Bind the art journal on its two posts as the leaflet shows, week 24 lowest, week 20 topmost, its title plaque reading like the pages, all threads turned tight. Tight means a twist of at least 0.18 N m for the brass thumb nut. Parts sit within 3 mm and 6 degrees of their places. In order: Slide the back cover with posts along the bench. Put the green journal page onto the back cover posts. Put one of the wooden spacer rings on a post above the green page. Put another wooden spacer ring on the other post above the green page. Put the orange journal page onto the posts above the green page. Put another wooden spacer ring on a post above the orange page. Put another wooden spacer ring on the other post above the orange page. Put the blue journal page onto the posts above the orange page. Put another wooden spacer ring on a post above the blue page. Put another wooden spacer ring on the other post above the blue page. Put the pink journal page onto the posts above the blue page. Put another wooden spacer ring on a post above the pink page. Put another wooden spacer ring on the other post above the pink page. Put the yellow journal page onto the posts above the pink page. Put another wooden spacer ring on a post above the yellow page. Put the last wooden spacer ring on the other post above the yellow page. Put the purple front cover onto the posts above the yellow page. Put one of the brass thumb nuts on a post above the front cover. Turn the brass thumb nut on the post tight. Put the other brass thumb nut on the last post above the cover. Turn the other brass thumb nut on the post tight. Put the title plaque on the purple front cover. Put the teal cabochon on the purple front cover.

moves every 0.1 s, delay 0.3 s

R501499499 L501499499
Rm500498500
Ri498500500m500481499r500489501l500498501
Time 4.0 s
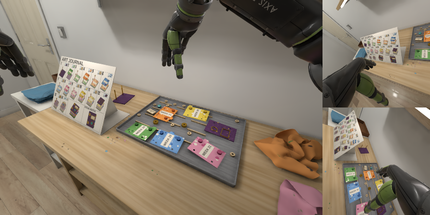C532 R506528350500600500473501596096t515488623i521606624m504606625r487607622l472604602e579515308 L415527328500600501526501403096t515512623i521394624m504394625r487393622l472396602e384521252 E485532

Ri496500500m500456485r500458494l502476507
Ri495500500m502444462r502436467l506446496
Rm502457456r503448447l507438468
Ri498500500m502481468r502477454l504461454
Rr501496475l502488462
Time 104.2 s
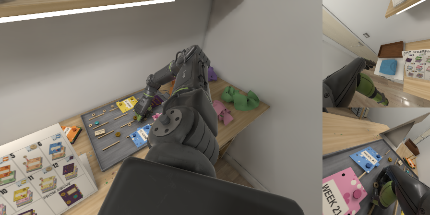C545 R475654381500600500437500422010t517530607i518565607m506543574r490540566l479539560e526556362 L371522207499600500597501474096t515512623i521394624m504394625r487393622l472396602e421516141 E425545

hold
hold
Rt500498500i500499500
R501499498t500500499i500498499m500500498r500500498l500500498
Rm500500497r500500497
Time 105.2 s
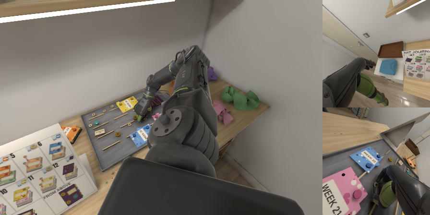C545 R475654381500600500437500422005t517532606i518561608m506543571r490540563l479539557e525557362 L371522207499600500597501474096t515512623i521394624m504394625r487393622l472396602e421516141 E425545

R500493499i501497499m500500498
R500483499t501502499
R495476497
R486473493500501500500
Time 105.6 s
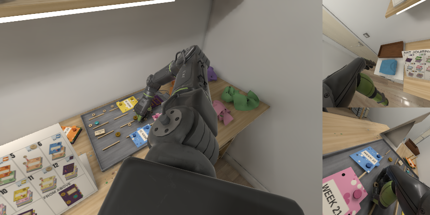C545 R475653381500600500437500422005t517533606i518561608m506544568r490541560l479540555e526556362 L371522207499600500597501474096t515512623i521394624m504394625r487393622l472396602e421516141 E425545

R471475488500502500500
R456480484500502500500
R444485480499503500500
R439487478500503500500
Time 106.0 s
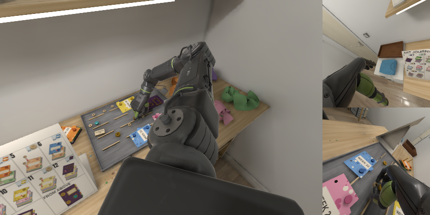C545 R469643379500600500436500423005t518532606i519560608m506544567r490541560l479540554e529553361 L371522207499600500597501474096t515512623i521394624m504394625r487393622l472396602e421516141 E425545

R437488477500503500500
R437488476500504501500
R437488476500504501500
R437487477501503501500e454508500
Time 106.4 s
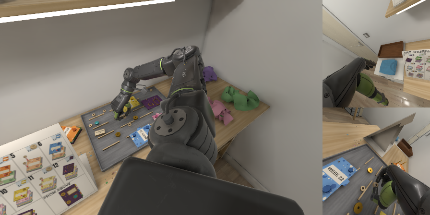C545 R443638370501600500433500425005t518532606i519560608m506544567r490541560l479540554e519558363 L371522207500600500597500474096t515512623i521394624m504394625r487393622l472396602e421516141 E425545

R437489477501503500500
R437491477501504500500
R438495476500504501500
R440498477500503501500
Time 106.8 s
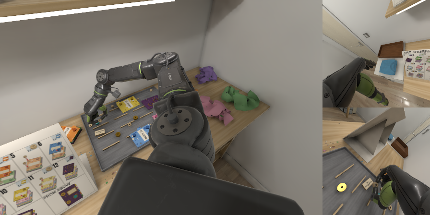C545 R416633360501600500430500429005t518532606i519560608m506544567r490541560l479540554e500562362 L371522207499600500597501474096t515512623i521394624m504394625r487393622l472396602e421516141 E425545

R446500480500503501500
R455502483e454504479
R469503488501502501500e465502483
R482501493e479504488
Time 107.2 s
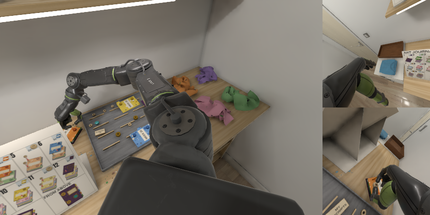C545 R390633351501600499426500433005t518532606i519560608m506544567r490541560l479540554e478566356 L371522207499600500597501474096t515512623i521394624m504394625r487393622l472396602e422516141 E425545

R492501496
hold
hold
L501499499
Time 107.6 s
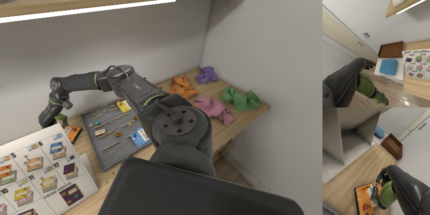C545 R381634347500600500425500434005t518532606i519560608m506544567r490541560l479540554e468568350 L372523207499600500597501474096t515512623i521394624m504394625r487393622l472396602e422516141 E425545

hold
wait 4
R502497500
R504496500
R505496500
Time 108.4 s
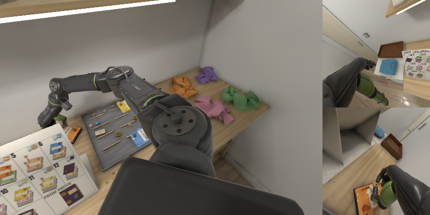C545 R380635347500600500425500434005t518532606i519560608m506544567r490541560l479540554e468568350 L371523207500600500597501474096t515512623i521394624m504394625r487393622l472396602e422516141 E425545

R506498500
R505500499
R503502499
R502501500
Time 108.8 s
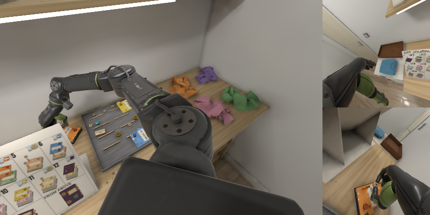C545 R382634347500600500425500434005t518532606i519560608m506544567r490541560l479540554e470567351 L372523207499600500597501474096t515512623i521394624m504394625r487393622l472396602e422516141 E425545

hold
hold
hold
hold
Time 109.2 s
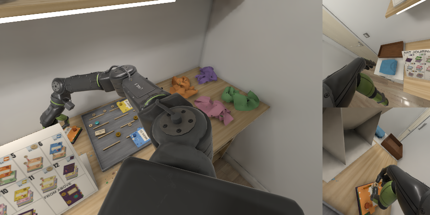C545 R382635347500600500425500434005t518532606i519560608m506544567r490541560l479540554e470568352 L371523207499600500597501474096t515512623i521394624m504394625r487393622l472396602e422516141 E425545

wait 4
R503500498
R505501496
R506501496
R505501497500500499500
R503502498
R501502499
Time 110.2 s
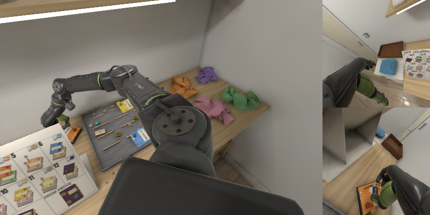C545 R384635347500600500425500434005t518532606i519560608m506544567r490541560l479540554e472568353 L371523207500600500597501474096t515512623i521394624m504394625r487393622l472396602e422516141 E425545

R501502499
R501502499
R501501499
R501500499
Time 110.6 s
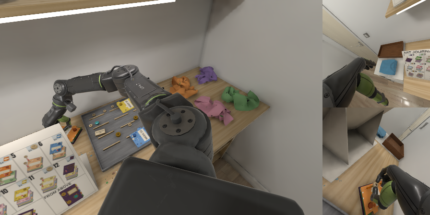C545 R384637347501600500425500434005t518532606i519560608m506544567r490541560l479540554e472568352 L371523207499600500597501474096t515512623i521394624m504394625r487393622l472396602e422516141 E425545

R501500499
hold
hold
hold
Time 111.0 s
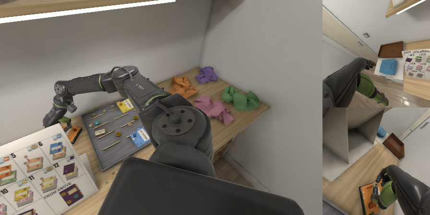C545 R384638346501600500425500434005t518532606i519560608m506544567r490541560l479540554e472569352 L371523207499600500597501474096t515512623i521394624m504394625r487393622l472396602e422516141 E425545

hold
R501504499
R501510499
R501516499
R501520499
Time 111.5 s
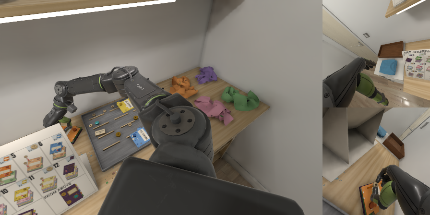C545 R384638346501600500425500434005t518532606i519560608m506544567r490541560l479540554e471569352 L371523207499600500597501474096t515512623i521394624m504394625r487393622l472396602e422516141 E425545

R501520500
R501517499
R501511499
R501506499t500501500
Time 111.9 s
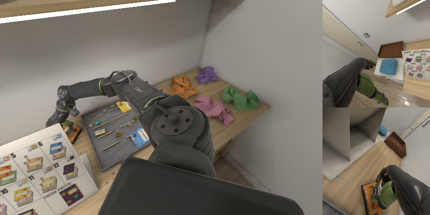C545 R384646346501600500425500434005t518533606i519560608m506544567r490541560l479540554e470574350 L371523207499600500597501474096t515512623i521394624m504394625r487393622l472396602e422516141 E425545

Ri500499500
Rt500499500i500501500
Rt500496501i500503500
Ri500503500
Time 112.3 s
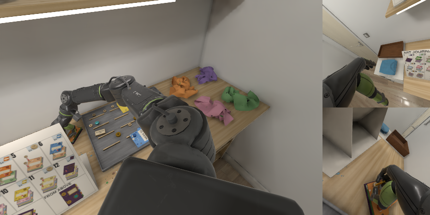C545 R384651346501600500425500434005t518532606i519560608m506544567r490541560l479540554e469576348 L372523207499600500597501474096t515512623i521394624m504394625r487393622l472396602e422516141 E425545

Rt500498500
Ri500502500m500500503r500500502l500500502
Ri499501500m500500505r500499503
Rm500500506r500498503l500500503
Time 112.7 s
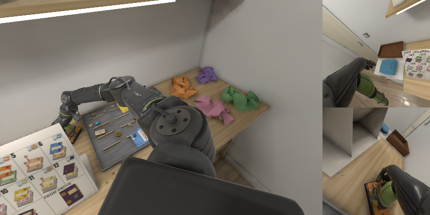C545 R384651346501600500425500434010t518529607i518563608m506544567r490541560l479540554e469576348 L371523207499600500597501474096t515512623i521394624m504394625r487393622l472396602e422516141 E425545

Rr500499503
Rl500500502
R501497499t499500500m500500501
R501486499r500501501l500499501e501490504
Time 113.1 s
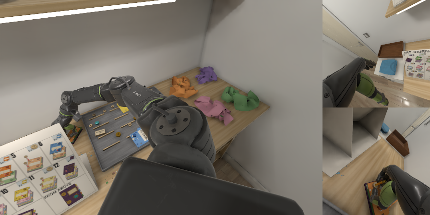C545 R384651346501600500425500434010t518529607i518564608m506543573r491539564l479540558e469576348 L371523207499600500597501474096t515512623i521394624m504394625r487393622l472396602e422516141 E425545

R501473499
R501461499m500500501l500499501
R502458500500501500500
R506464505500504500500
R511475510500508500500
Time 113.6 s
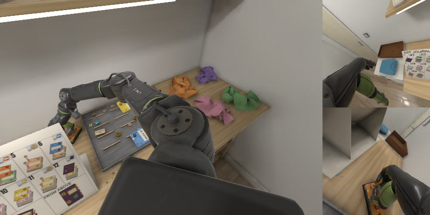C545 R385643346501600500425500434010t517529607i518565608m506543574r491540565l478539559e471570352 L372522207500600500597500474096t515512623i521394624m504394625r487393622l472396602e422516141 E425545

R516489516500516500500
R519501520500524500500e528489513
R519507520500530501500
R517508517500533501500
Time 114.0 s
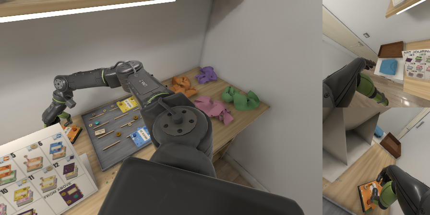C545 R387630350500600500419500441010t517529607i518565608m506543574r491540566l478539559e479564357 L371522207500600500597501474096t515512623i521394624m504394625r487393622l472396602e422516141 E425545

R514507513500533500500
R511506510500531500500
R510505508499531500500
R509505508500532500500e508502501
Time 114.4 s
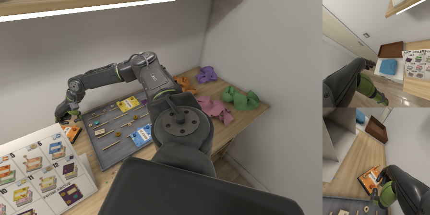C545 R394633358500600501402500482010t517529607i518565608m506543574r491540566l478539559e490559361 L371522207499600500597501474096t515512623i521394624m504394625r487393622l472396602e422516141 E425545

R509505509500533500500
R508507510500534501500
R508509509501535501500
R507513508501536500500
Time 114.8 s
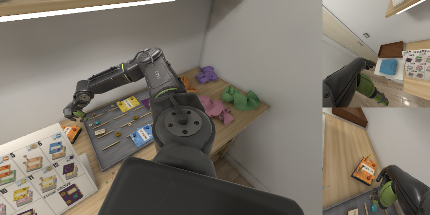C545 R399636363501600500404501528010t517529607i518565608m506543574r491540566l478539559e493559362 L371522207500600500597500474096t515512623i521394624m504394625r487393622l472396602e422516141 E425545

R507515507500535500500
R507516507500533500500
R506513506501528500500
R505510504501521500500e484506494
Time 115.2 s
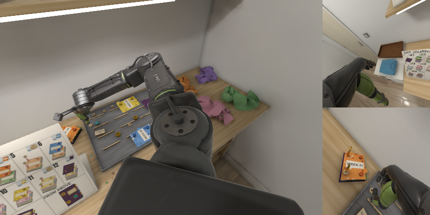C545 R402641367500600500430500572010t517529607i518565608m506543574r491540566l478539559e489564360 L371522207499600500597501474096t515512623i521394624m504394625r487393622l472396602e422516141 E425545

R503505502500513500500
R502501500500506500500
hold
hold
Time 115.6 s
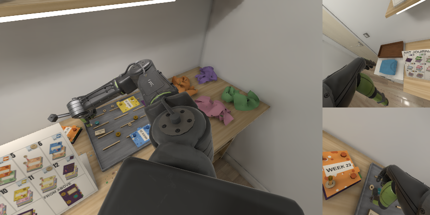C545 R404647369500600500461500592010t517529607i518565608m506543574r491540566l478539559e484567358 L371522207500600500597500474096t515512623i521394624m504394625r487393622l472396602e422516141 E425545

hold
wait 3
R500503499
R500508498
R500511498
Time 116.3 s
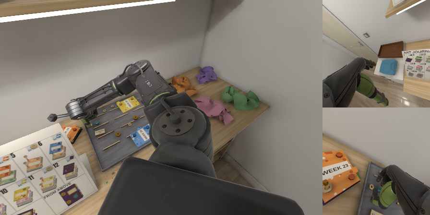C545 R404647369500600500464500593010t517529607i518565608m506543574r491540566l478539559e483567358 L371522207499600500597501474096t515512623i521394624m504394625r487393622l472396602e422516141 E425545

R500510499
R501508499
R501505499
R501502499
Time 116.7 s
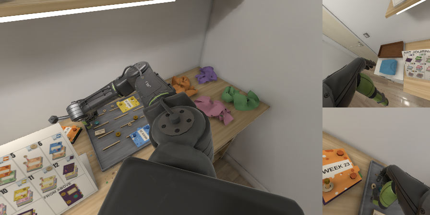C545 R404651369500600500464500593010t517529607i518565608m506543574r491540566l478539559e482569357 L371522207499600500597501474096t515512623i521394624m504394625r487393622l472396602e422516141 E425545

hold
hold
Rt500505500i500495500
hold
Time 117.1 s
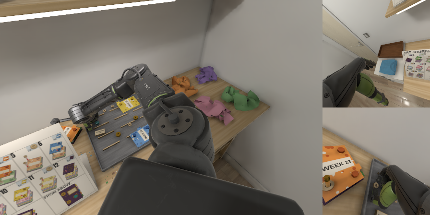C545 R404654369500600500464500593010t517529607i518565608m506543574r491540566l478539559e482570357 L371522207499600500597501474096t515512623i521394624m504394625r487393622l472396602e422516141 E425545

Ri501495500
Rt500498499i500499499
Rt501500498i501497498m500500498r499500499l501500499
Rm500500497r499500497l501500497
Rm500500497
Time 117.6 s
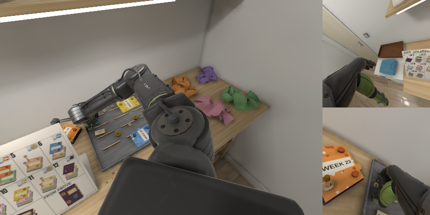C545 R404654369500600500464500593005t517533607i518561609m506543574r491540566l478539559e482570357 L371522207499600500597501474096t515512623i521394624m504394625r487393622l472396602e422516141 E425545

Rt500502500m500500497r500500497
Ri500497499m500500497r500501497l500501498
Rm500500497
R501500500l500501498
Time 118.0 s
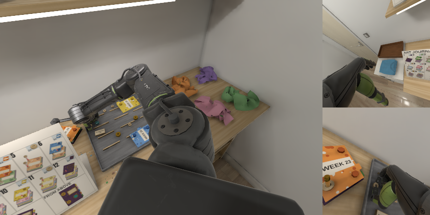C545 R404654369500600500464500593005t518532605i519560607m507543571r490540563l479539557e482570357 L371522207499600500597501474096t515512623i521394624m504394625r487393622l472396602e422516141 E425545

R501495500
R501486500
R500476500
R500469499
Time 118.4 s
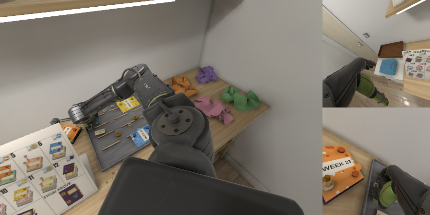C545 R404653369500600500464500593004t518533606i518560608m507543568r490541560l478540555e482570357 L371522207499600500597501474096t515512623i521394624m504394625r487393622l472396602e422516141 E425545

R501465498e506483505
R501464499
R498468498500497500500
R493476496500494500500
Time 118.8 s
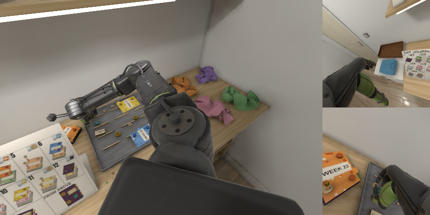C545 R404643369500600500464500593004t518533606i518560608m507543568r490541560l478540554e485565359 L371522207500600500597500474096t515512623i521394624m504394625r487393622l472396602e422516141 E425545

R486486492500488500500
R477494487500482500500
R471500485500477500500
R468502483500474500500
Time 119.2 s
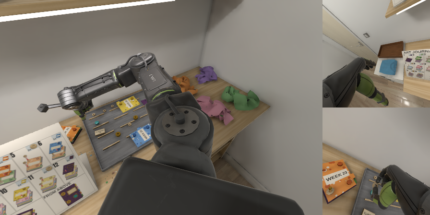C545 R402631368500600500458500591004t518533606i518560608m507543568r490541560l478540554e485561360 L371522207499600500597501474096t515512623i521394624m504394625r487393622l472396602e422516142 E425545

R467502482500472500500
R466500482500472500500
R467500483500472501500e477501490
R468500483500473501500e478500489
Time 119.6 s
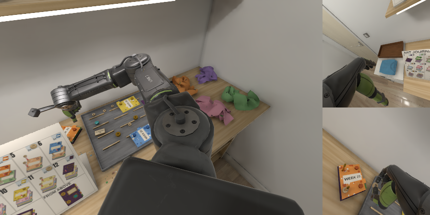C545 R389632361501600500429500571004t518533606i518560608m507543568r490541560l478540554e479562357 L371522207500600500597501474096t515512623i521394624m504394625r487393622l472396602e422516142 E425545

R471500485500476501500e478502488
R475502487500479500500
R481501490500484501500
R488502493500489501500
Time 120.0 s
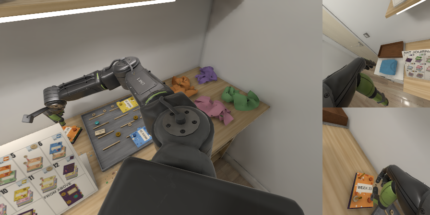C545 R375632354501600500407501537004t518533606i518560608m507543568r490541560l478540554e470562353 L371522207499600500597501474096t515512623i521394624m504394625r487393622l472396602e422516141 E425545

R494500497501494501500
R498499498
hold
hold
